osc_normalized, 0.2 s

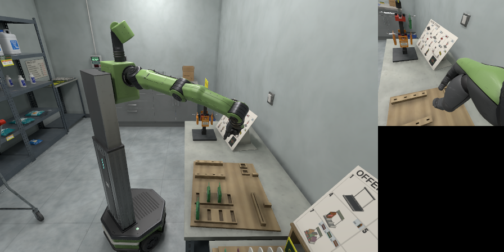R 245 -688 1136, -6 36 -93, 99 14 -1, 11, tips 15 28 125, 15 65 126, 6 43 75, -10 40 66. Base. Camera -488 -1167 1579, 63 66 -42, 72 -69 1

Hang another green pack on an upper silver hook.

[0.005, 0.003, 0.000, 0.000, 0.000, 0.000, 0.76, 0.000, 0.000, 0.000, 0.000, 0.000, 0.000, 0.000, 0.000, 0.000, 0.000, 0.000, 0.000, -0.096, 0.002, -0.059]
